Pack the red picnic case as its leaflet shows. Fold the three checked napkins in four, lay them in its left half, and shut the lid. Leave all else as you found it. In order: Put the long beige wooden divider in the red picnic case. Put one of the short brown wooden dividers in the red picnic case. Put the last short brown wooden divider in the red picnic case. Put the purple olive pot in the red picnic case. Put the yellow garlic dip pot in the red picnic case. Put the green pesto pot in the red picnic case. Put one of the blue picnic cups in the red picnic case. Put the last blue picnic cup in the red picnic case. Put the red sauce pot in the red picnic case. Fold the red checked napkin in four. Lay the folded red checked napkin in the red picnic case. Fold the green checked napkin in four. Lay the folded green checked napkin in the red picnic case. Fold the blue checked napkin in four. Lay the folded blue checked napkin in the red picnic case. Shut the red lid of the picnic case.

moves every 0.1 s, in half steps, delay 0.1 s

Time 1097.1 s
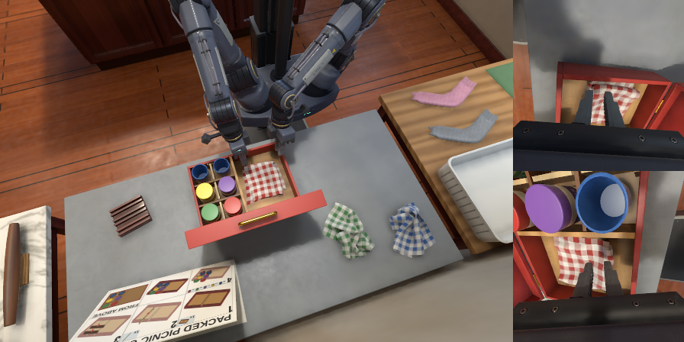C567 R489707347520595475472530591016e456610425 L522705355500596472545475414016e574615420

R525464491517502508540 L548476484514470508500
R528470487517500508540 L554486479509468507500
R531476484517500508540 L558492475508468506500
R533480480518500509532 L559494473508466506500
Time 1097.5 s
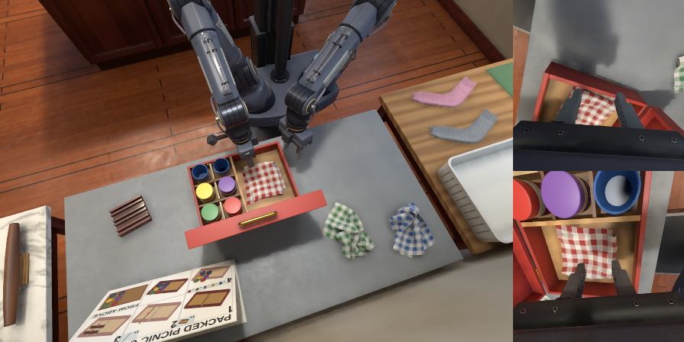C567 R495700344514598487471516594053e458611416 L533702351499598480565485425049e580615419

R533480478518500509500 L559494473509466505500
R530482478515500507500 L559494473509466505500
R524486483512500504500 L555496475509468505500
R519490489509500505500 L558498472508466506500
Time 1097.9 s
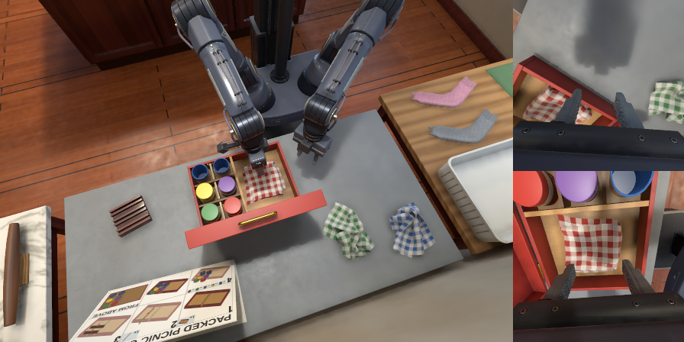C567 R501697339508600499470503595071e462612405 L546701345500599487582492443049e583617416

R512494494505500504500 L553502468506466505500
R507496498502500501500 L548508464508466503500
L542514462508466503500
L539520457506464502500
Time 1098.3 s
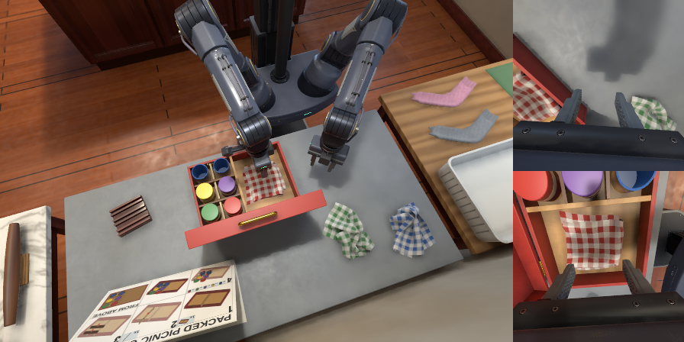C567 R503696338507600502470500595071e464612402 L556703337499600492594498466049e585621411

L536526454504464501500
L534528453504466501500
L534528450504464501500
L533528452504464501500
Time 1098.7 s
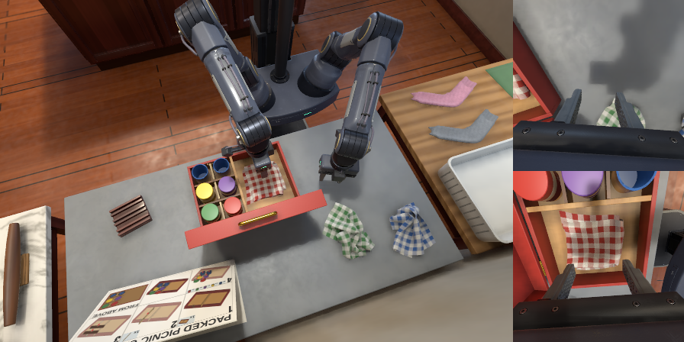C567 R503696338507600502470500595071e464612402 L564709326500600496600500492049e583628401

L530528455504466501500
L531530458502470501500
L524532463502474501500
L518534471502480501500
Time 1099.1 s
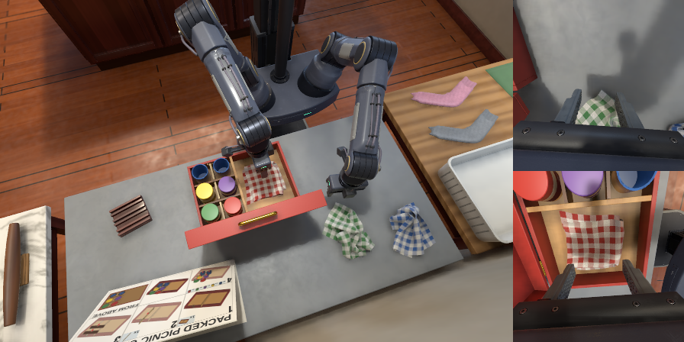C567 R503696338507600502470500595071e464612402 L570715316500600499599501515049e583638392

L513536480502484501500
L509534489500490500500
L503530492500494500500
L501520496
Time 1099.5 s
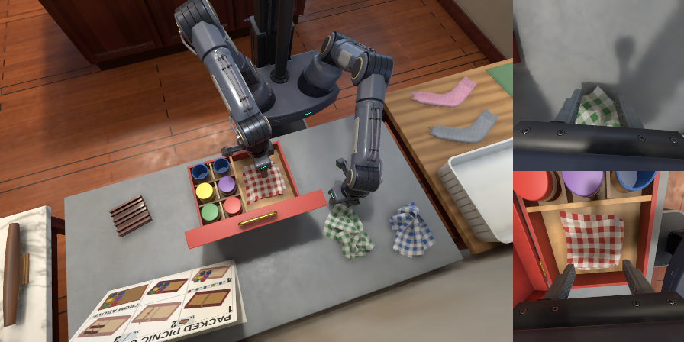C567 R503696338507600502470500595071e464612402 L572723313499600500597501524049e582644388

L501512498498498499500
L502504501
hold
hold
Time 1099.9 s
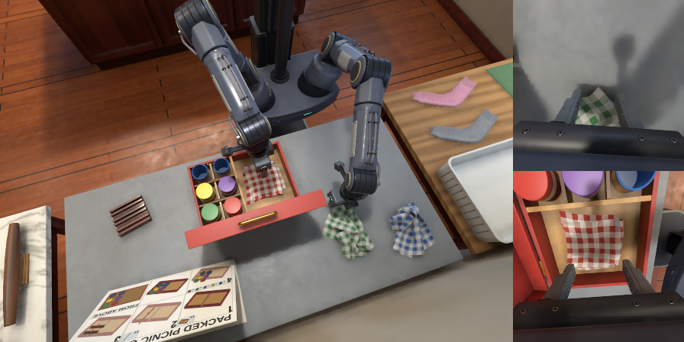C567 R503696338507600502470500595071e464612402 L572725312500600500597500525049e582645388

L502500501
L502504501
L500508503
L500512503
L500512503
